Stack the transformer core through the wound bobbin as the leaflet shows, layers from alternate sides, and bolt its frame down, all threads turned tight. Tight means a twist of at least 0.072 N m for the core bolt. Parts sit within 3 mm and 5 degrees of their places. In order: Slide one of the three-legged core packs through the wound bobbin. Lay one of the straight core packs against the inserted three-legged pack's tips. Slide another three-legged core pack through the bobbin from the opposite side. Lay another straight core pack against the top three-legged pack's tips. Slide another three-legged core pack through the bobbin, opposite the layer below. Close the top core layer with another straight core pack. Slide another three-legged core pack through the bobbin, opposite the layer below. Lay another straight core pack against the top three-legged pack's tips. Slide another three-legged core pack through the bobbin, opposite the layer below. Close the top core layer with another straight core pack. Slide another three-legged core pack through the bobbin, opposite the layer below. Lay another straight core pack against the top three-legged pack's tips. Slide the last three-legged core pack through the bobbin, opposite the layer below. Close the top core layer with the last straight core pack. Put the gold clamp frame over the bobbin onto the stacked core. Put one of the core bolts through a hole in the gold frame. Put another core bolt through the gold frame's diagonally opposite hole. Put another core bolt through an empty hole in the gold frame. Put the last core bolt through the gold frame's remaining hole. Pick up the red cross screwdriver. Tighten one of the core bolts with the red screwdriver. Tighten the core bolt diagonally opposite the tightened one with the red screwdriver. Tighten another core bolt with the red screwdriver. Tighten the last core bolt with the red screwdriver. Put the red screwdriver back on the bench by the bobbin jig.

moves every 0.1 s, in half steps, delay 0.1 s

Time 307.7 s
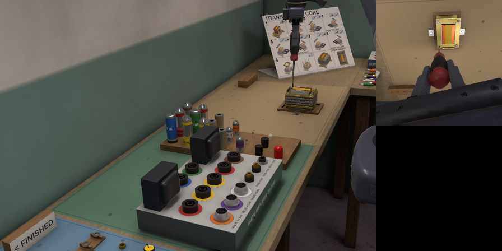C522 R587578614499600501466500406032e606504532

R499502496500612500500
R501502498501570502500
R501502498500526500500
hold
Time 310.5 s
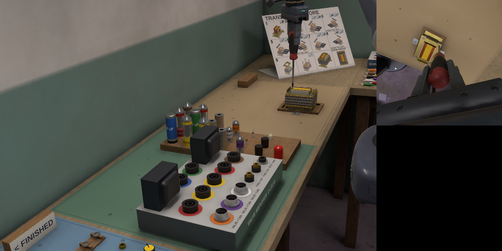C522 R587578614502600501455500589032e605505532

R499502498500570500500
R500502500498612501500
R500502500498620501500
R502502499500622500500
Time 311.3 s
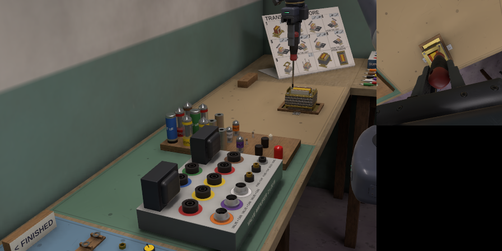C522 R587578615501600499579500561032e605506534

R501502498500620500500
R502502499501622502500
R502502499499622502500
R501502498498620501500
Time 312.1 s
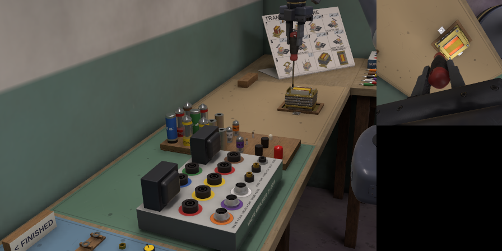C522 R587578614499600500542500409032e606505533

R501502498500620500500
R501502498498622501500
R501502498498620501500
R499502496500620500500
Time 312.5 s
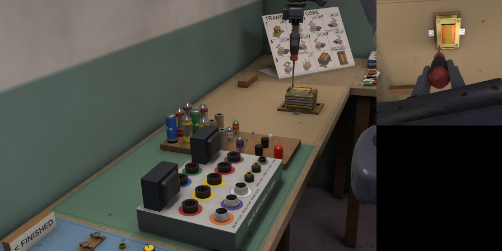C522 R587578614499600501455500411032e606504532

R499502496500612500500
R499502498500572500500
R502502499500528500500
hold
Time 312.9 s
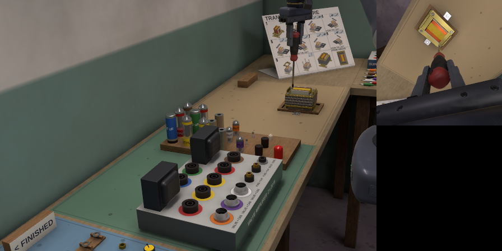C522 R587578614500600502410500456032e605504531

R501502498500500500500
R501500498500490500500
R501494498500450500500
R502488499500406500500
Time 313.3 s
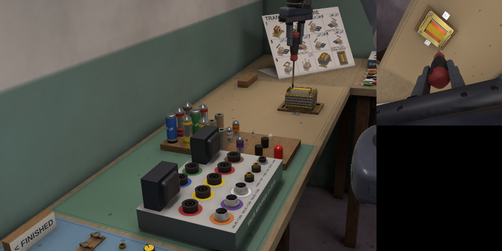C522 R587578614499600502413500450032e605504531

R502488499500384500500
R502494499502380499500
R500498500502380499500
R500498500502382499500
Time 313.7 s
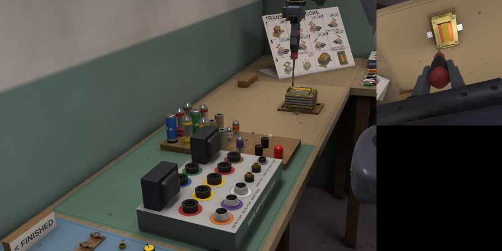C522 R587577614499600501470500405032e606504532

R500498500500382500500
R502498499500380500500
R500498500502380499500
R499498498502380499500
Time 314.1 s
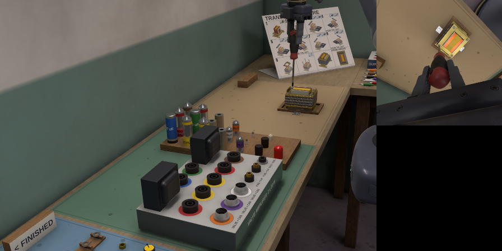C522 R587577615498600499555500417032e606505533

R499498498500380500500
R499498498500380500500
R499498498502380499500
R498498499502382499500
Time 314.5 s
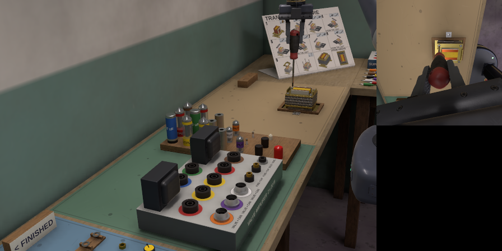C522 R587577615500600498600501504032e605506533

R499498498502382499500
R499500496502380499500
R499498496502380499500
R499498496501380498500
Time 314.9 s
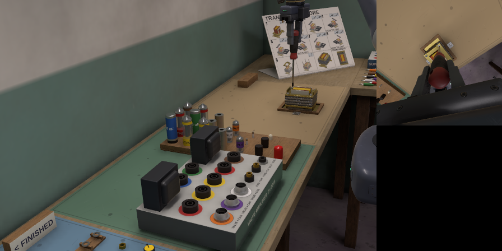C522 R587577614501600499560500580032e605506533

R499498496499380498500
R501498496500382500500
R501504498502380499500
R501510498502396499500
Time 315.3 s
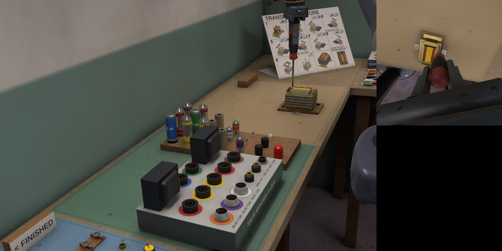C522 R586577614502600500486501599032e604505532

R499506498500480500500
R501502498500568500500
R500502500501612502500
R500502500498620501500
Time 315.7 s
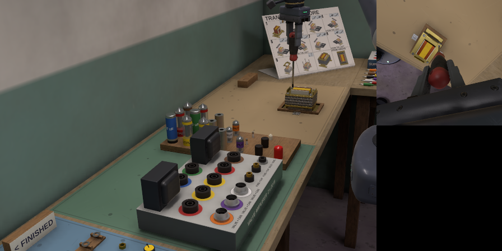C522 R586578614502600500479500598032e604505532

R500502500498620501500
R502502499501620502500
R502502499501620502500
R502502499498620501500
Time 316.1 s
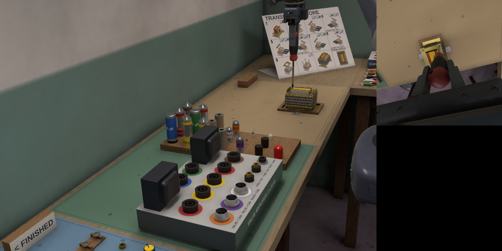C522 R587578614501600499554500584032e604506533

R502502499498622501500
R501502498501622502500
R501502498500620500500
R502502499498620501500
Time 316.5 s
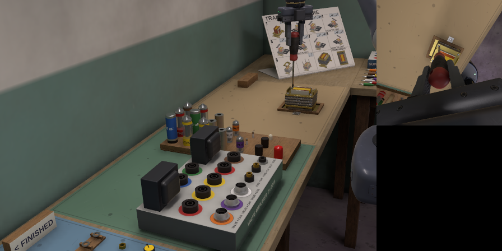C522 R587578614500600499600500510032e605506533

R502502499499620502500
R501502498501622502500
R501502496500620500500
R501502498500620500500
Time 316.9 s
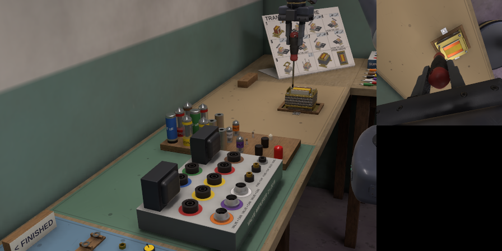C522 R587578614499600499561500421032e605505533

R501502498501620502500
R501502498501620502500
R501502498498620501500
R499502498498622501500
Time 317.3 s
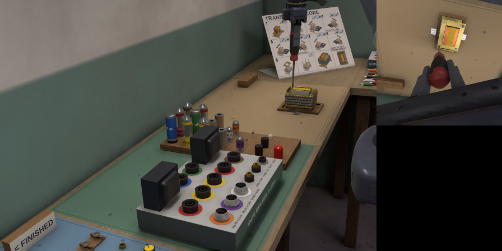C522 R587578614499600501476500403032e606504532

R499502498500620500500
R499502496500612500500
R501502498500570500500
R501502498500526500500
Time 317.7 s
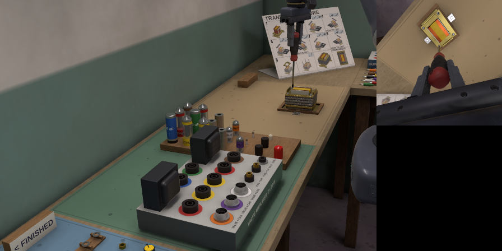C522 R587578614500600502416500446032e605504531

hold
hold
R501494498500492500500
R502486499500476500500
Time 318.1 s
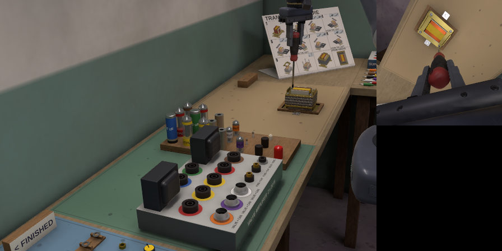C522 R587578614500600502410500456032e605504531

R502486499500438500500
R502496499500402500500
R502500499502386499500
R502498499502382499500
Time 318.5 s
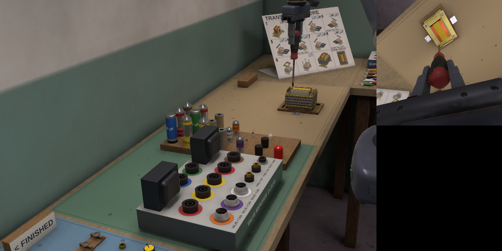C522 R587577614499600501437500423032e606504532

R500498500502382499500
R500498500500382500500
R499498498500382500500
R499498498502382499500
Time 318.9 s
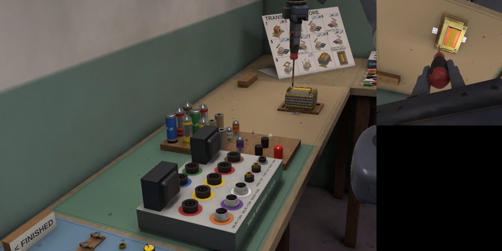C522 R587577614498600500520500402032e606505532

R500498500502384499500
R500498500500382500500
R499498498500382500500
R499498498502384499500
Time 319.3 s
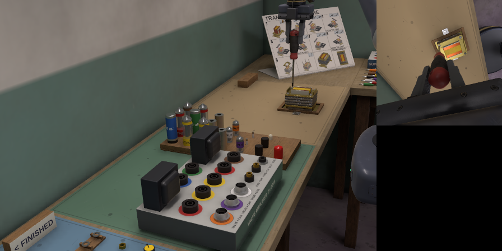C522 R587577615499600498589500454032e605506533

R499498498502382499500
R499498498502384499500
R499498496502384499500
R499498496501382498500
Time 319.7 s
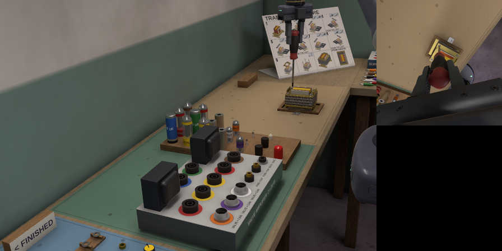C522 R587577615500600499588501548032e605506533

R499498496501382498500
R499498496500382500500
R499498496500384500500
R501500498502382499500
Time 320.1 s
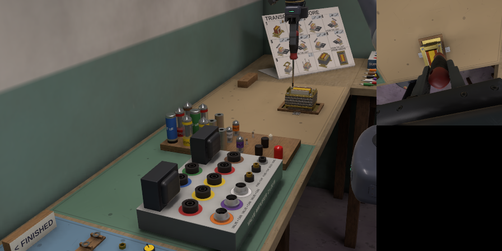C522 R586577614502600499518500598032e604505533

R501504498502382499500
R501508498502398499500
R499508498500476500500
R499502498500560500500
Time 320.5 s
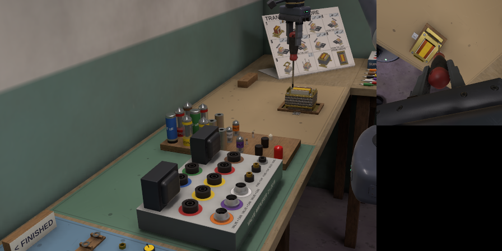C522 R587578614502600501448500585032e605505532

R500502500498600501500
R500502500498610501500
R502502499501610502500
R501502498500610500500
